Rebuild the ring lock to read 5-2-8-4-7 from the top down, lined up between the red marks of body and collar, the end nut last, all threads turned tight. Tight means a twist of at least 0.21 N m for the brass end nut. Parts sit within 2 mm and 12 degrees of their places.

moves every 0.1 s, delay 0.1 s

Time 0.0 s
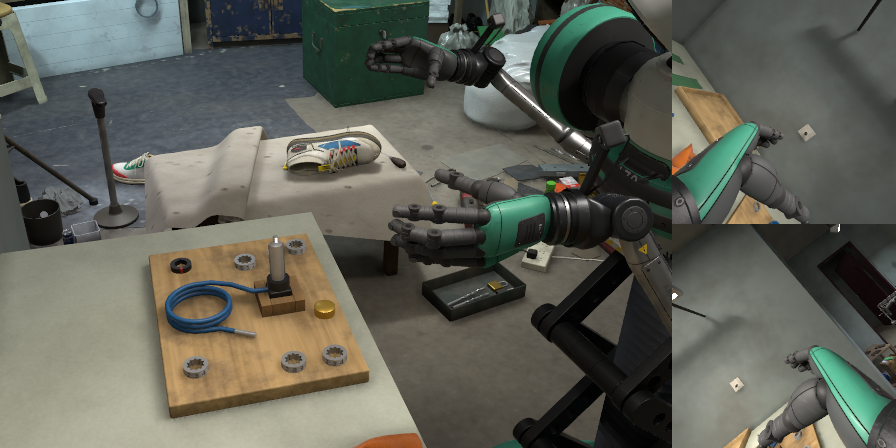C531 R529621588455501411417464541096t515488623i521606624m504606625r487607622l472604602e633672583 L525608448412497547547504588096t515512623i521394624m504394625r487393622l472396602e631676430

hold
B500498500
B500492500
B500483500
B500474501
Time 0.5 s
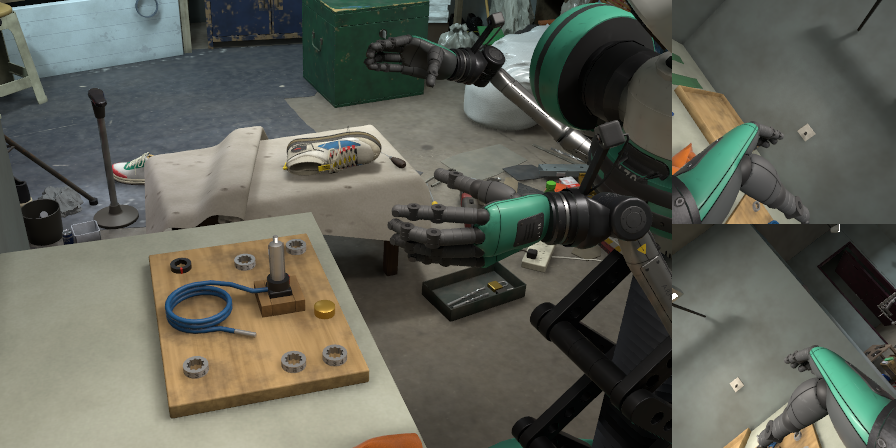C531 R529620589455501411417464541096t515488623i521606624m504606625r487607622l472604602e633672584 L525608449412496547547503588096t515512623i521394624m504394625r487393622l472396602e631676431

B500466501
B500458501
B500452501
B500447501
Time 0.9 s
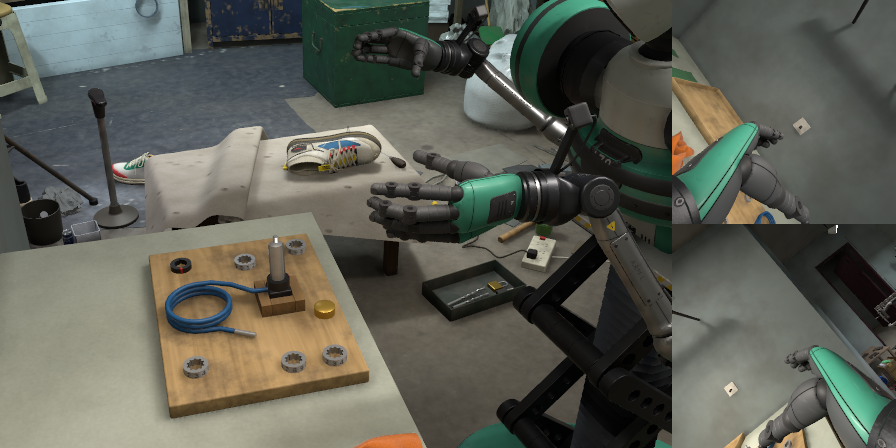C531 R522620603455501411416464541096t515488623i521606624m504606625r487607622l472604602e627672596 L519608463412496547547504588096t515512623i521394624m504394625r487393622l472396602e626676443

B500444501
B500440501
B500439501
B500439501
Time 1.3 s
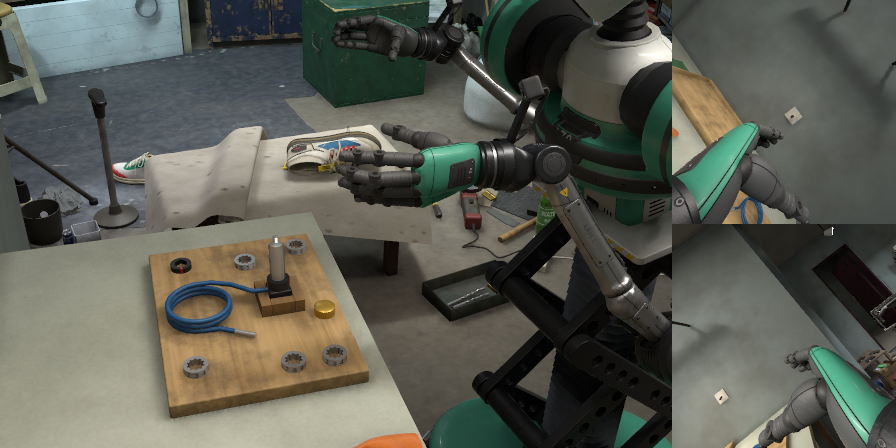C531 R513621624456501410416464541096t515488623i521606624m504606625r487607622l472604602e618672616 L509608484412496547547504588096t515512623i521394624m504394625r487393622l472396602e617676463

B500441501
B500444501
B500449501
B500454501
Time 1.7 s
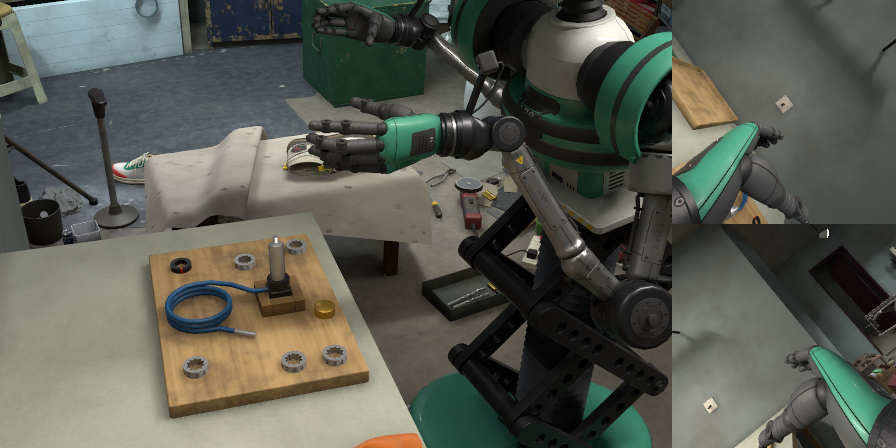C531 R503621645456501410416464541096t515488623i521606624m504606625r487607622l472604602e608672638 L500608505412497547547504588096t515512623i521394624m504394625r487393622l472396602e608676485

B500460501
B500468500
B500476500
B500485500
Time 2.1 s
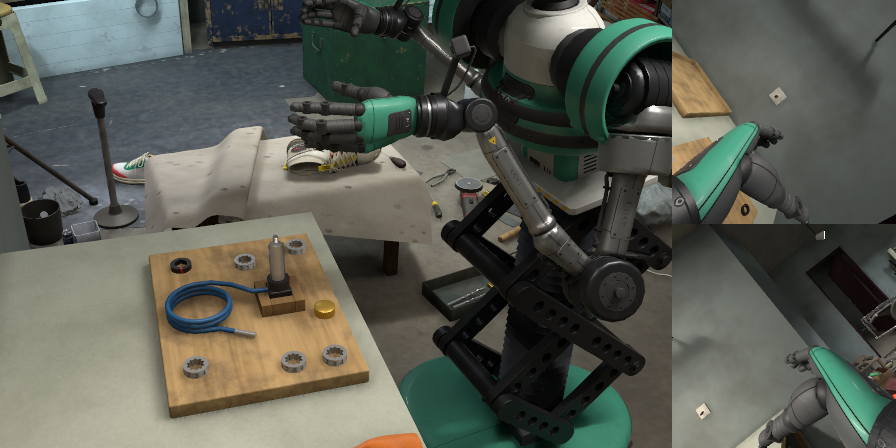C531 R496621659456501410416464541096t515488623i521606624m504606625r487607622l472604602e601672653 L494608519412497547546504588096t515512623i521394624m504394625r487393622l472396602e601676500

hold
hold
hold
hold
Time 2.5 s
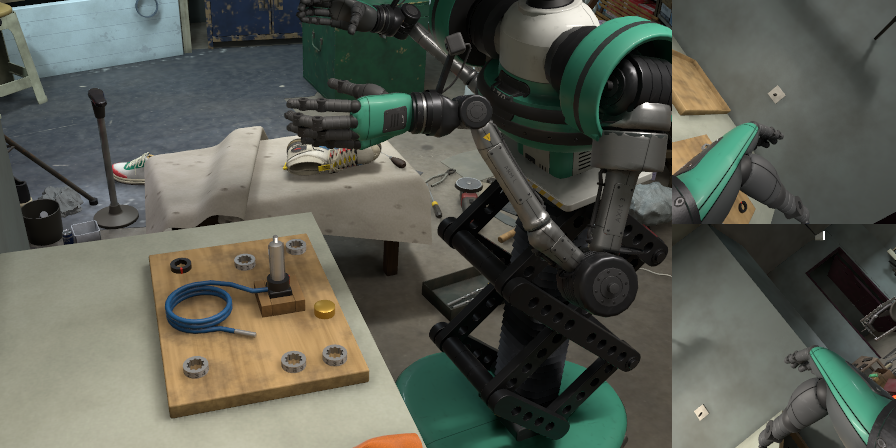C531 R496621661456501410416464541096t515488623i521606624m504606625r487607622l472604602e600672657 L493608521412497546546504589096t515512623i521394624m504394625r487393622l472396602e600676504

hold
hold
hold
hold
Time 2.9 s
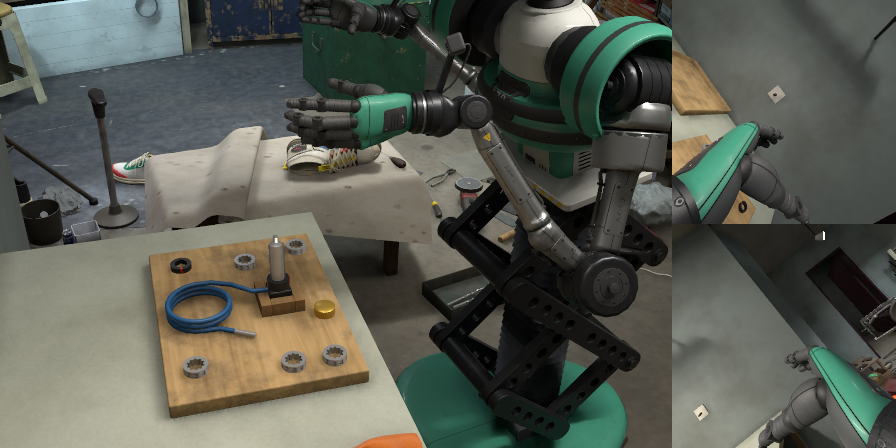C531 R496621661456501410416464541096t515488623i521606624m504606625r487607622l472604602e600672656 L493608521412497547546504588096t515512623i521394624m504394625r487393622l472396602e600676504

hold
Li499500500m500508500r500503501
Li497500500m500530494r500525500l501510505
Li495500500m501552474r501555484l504540505
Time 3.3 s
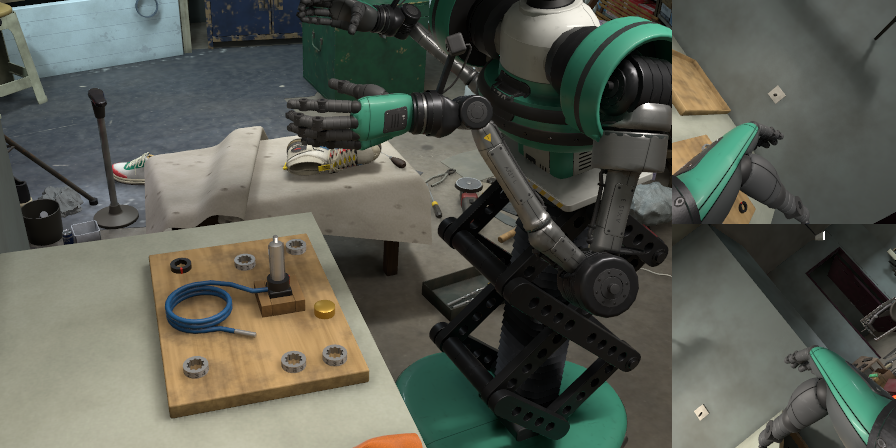C531 R496621661456501410416464541096t515488623i521606624m504606625r487607622l472604602e600672656 L493608521412497547546504588096t515512623i520394624m504400625r487396622l472396602e600676503

Li495500500m502549454r502557458l507562483
Lm502528459r502535448l506550456
Lr501511468l503521457
Lm500501493l500501478
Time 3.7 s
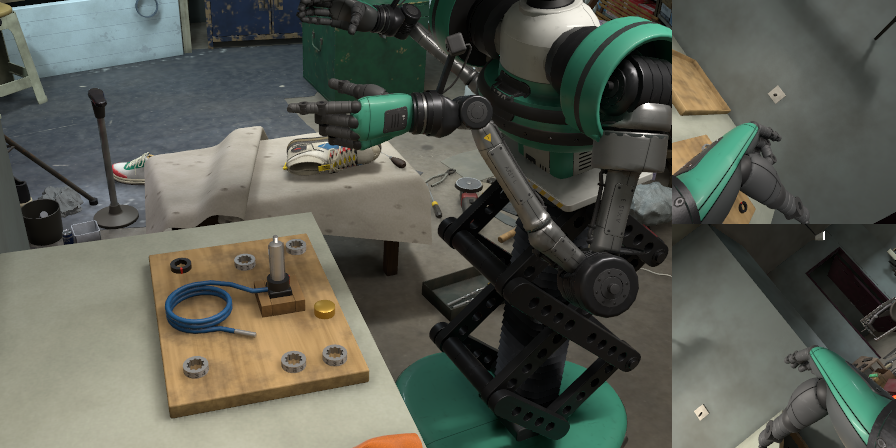C531 R496621661456501410416464541096t515488623i521606624m504606625r487607622l472604602e600672656 L493608521412497547546504589072t515512623i515395624m506456578r489460574l479463575e600676503

Lr501500498l500499495
Lm500500499r501500498l500500498
Lr500500498
L500502499500500499500t500497501i500508502r500500496l500500497
L501512492497500495500t500492502i500514502
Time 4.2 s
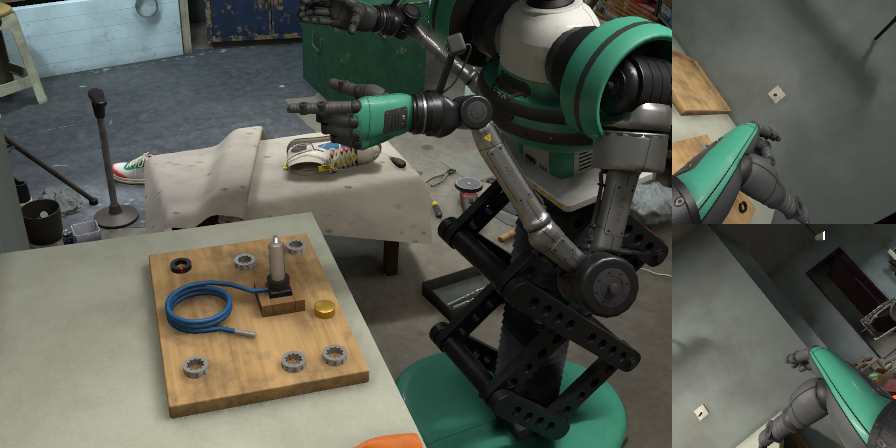C531 R496621661456501410416464541096t515488623i521606624m504606625r487607622l472604602e600672656 L493608521412497547546504588072t515512623i515395624m506456575r490460569l479461562e600676503

L502525484495500490500t500489501i500516501
L505535477493501486500t500488500i500511500
L508540475492501484500t500490500i500510500e533486472
L511542474491501483500t500489500i500511500
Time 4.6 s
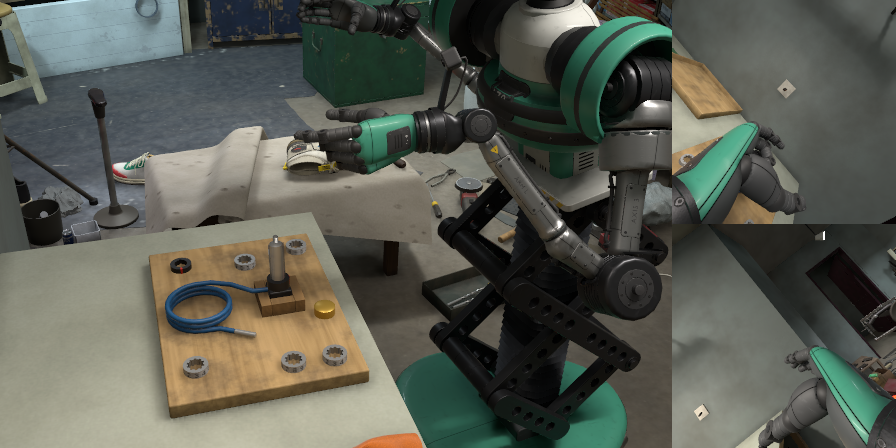C531 R496621661456501410416464541096t515488623i521606624m504606625r487607622l472604602e600672656 L494619514413513547548503588049t515499624i515413626m506456575r490460566l478461560e606674498

L514542475491501483500t500488500i500504500
L516542476491501483500t500490500i500505500
L518541477491501483500t500498500i500506500
L519541478491501483500t501485498i502521496m500500497r500499498l501499498e531479484
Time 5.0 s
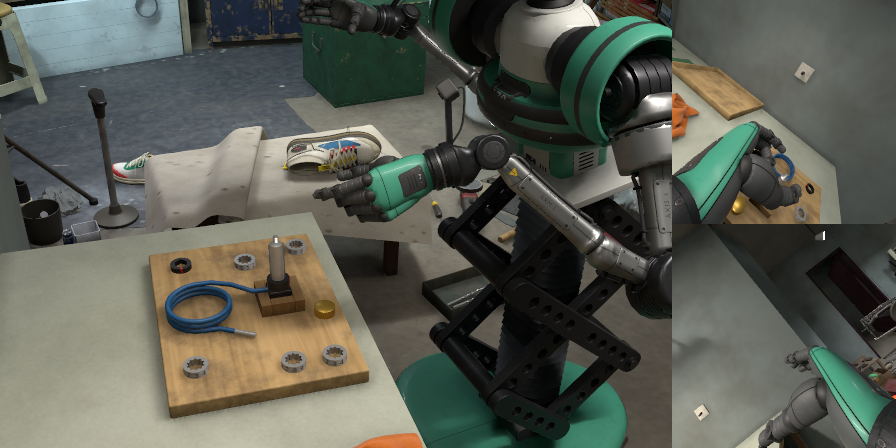C531 R496621661456501410416464541096t515488623i521606624m504606625r487607622l472604602e600672656 L500637504419539545549503587032t515486625i515422626m506456575r490460566l478461560e620667489

L521541479491500484500t500498500i500500499m500500499r499500500l501500500e529478486
L522542481491500484500t499500500i499493501m500500501r500500501
L523542483491501483500i499490502l500500501
L524540485492501483500
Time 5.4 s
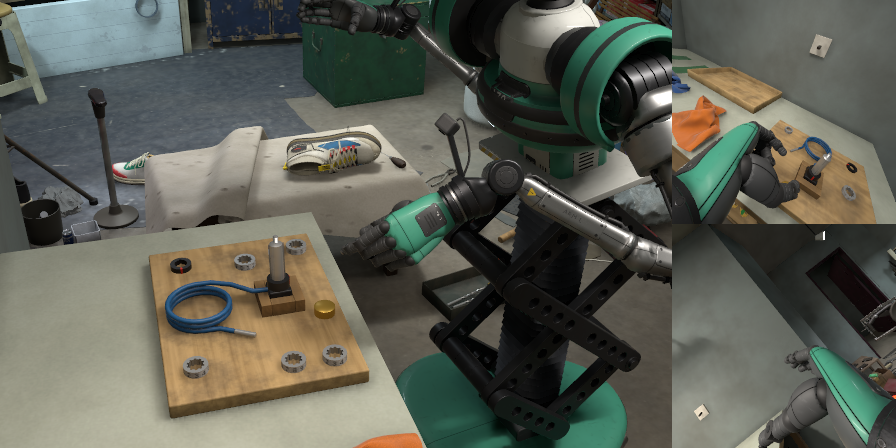C531 R496621661456501410416464541096t515488623i521606624m504606625r487607622l472604602e600672656 L509655496431561539550502586027t515482624i515425625m506456574r490460566l479461560e633659483

L524538487492501484500
L521533490493500487500
L517527492494500489500e511488497
L510516496
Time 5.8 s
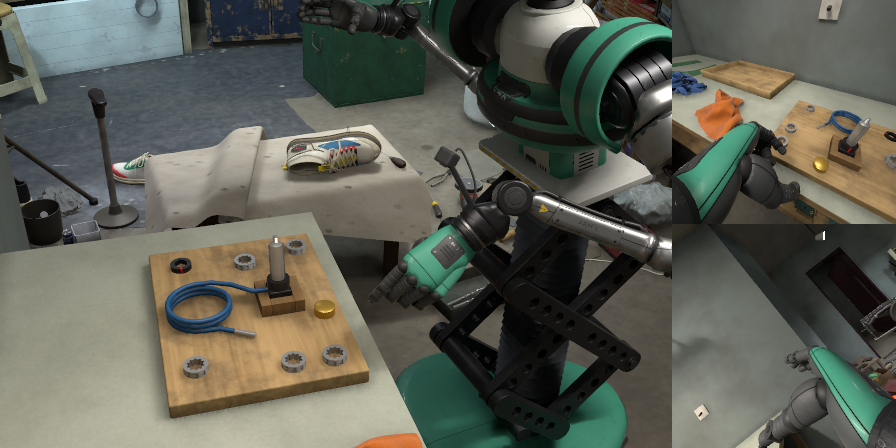C531 R496621661456501410416464541096t515488623i521606624m504606625r487607622l472604602e600672656 L519670491445577532551500586028t515483624i515424626m506456574r490460566l479461560e640653482

hold
L501501500
hold
hold
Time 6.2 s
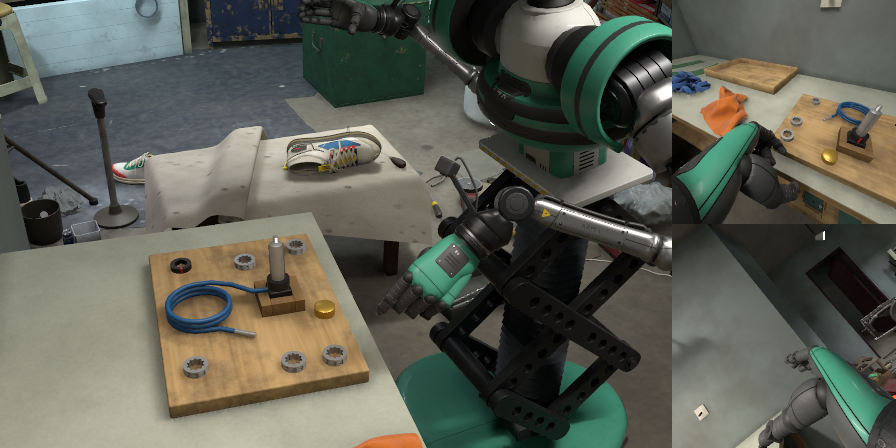C531 R496621661456501410416464541096t515488623i521606624m504606625r487607622l472604602e600672656 L521673490448580531551500586028t515483624i515424626m506456574r490460566l479461560e642651482

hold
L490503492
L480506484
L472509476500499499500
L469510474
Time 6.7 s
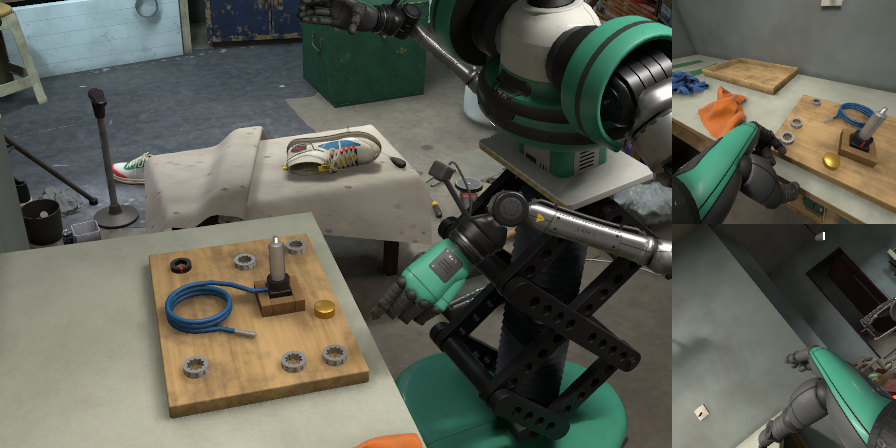C531 R496621661456501410416464541096t515488623i521606624m504606625r487607622l472604602e600672656 L517675487448580531552500586028t515483624i515424626m506456575r490460566l479461560e639651480

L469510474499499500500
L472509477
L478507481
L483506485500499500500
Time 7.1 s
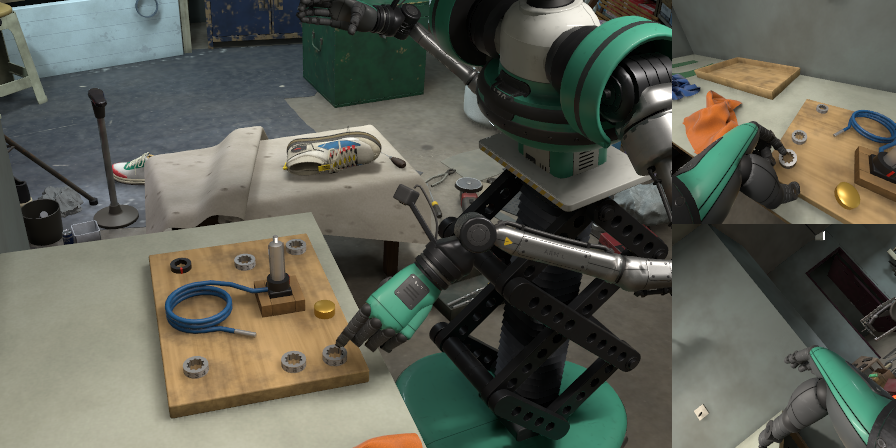C531 R496621661456501410416464541096t515488623i521606624m504606625r487607622l472604602e600672656 L505679477449580530551500586028t515483624i515424626m506456575r490460566l479461560e627655479

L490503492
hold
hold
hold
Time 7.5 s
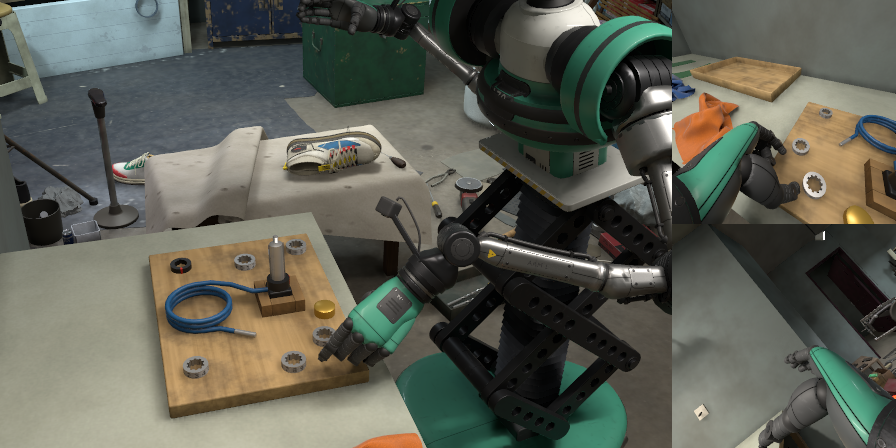C531 R496621661456501410416464541096t515488623i521606624m504606625r487607622l472604602e600672656 L500680473449580530550500586028t515483624i515424626m506456575r490460566l479461560e622657479

hold
hold
L496500509500502500500
L493500519500505501500
L490500526500507501500e492503501
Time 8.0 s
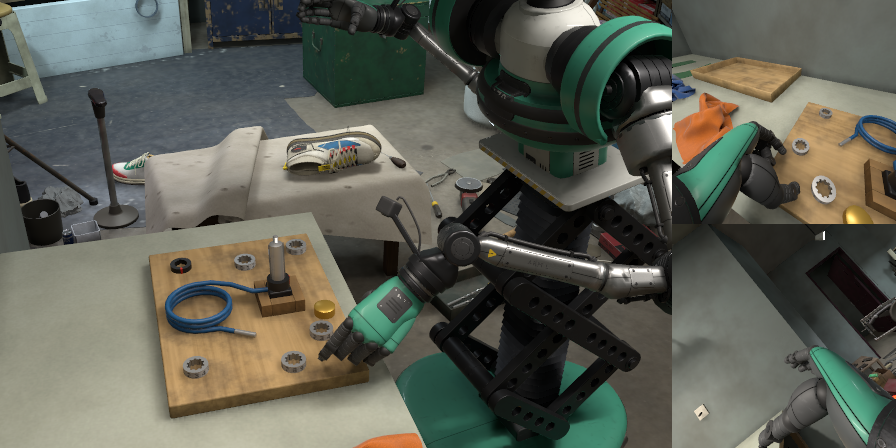C531 R496621661456501410416464541096t515488623i521606624m504606625r487607622l472604602e600672656 L500680474449580530551500586028t515483624i515424626m506456575r490460566l479461560e622657479

L490500526500507500500
L491500522500505500500
L493500518501504500500
L497500510
